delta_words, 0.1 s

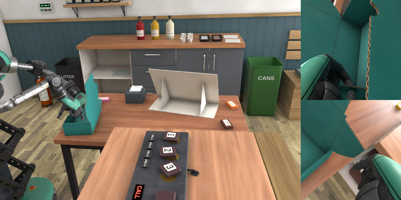R -433 652 1209, -29 96 3, 93 28 23, 71, tips 15 -12 123, 16 105 124, 6 43 74, -10 41 66, -22 39 60. L -407 781 1498, 48 87 6, -49 21 84, 0, tips 17 -35 106, 19 -48 108, 6 -46 61, -10 -43 56, -22 -42 51. Base. Camera 814, -2 43 90, 100 5 0

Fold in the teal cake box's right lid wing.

R right 35 up 7 near 4 ccw 3 tipleft 2t500500500i501499501m500500500r500500500l500500500 L left 1 down 21 away 2 tipleft 1t503486490i505518484m500501502r500500500l501500500 B500500500
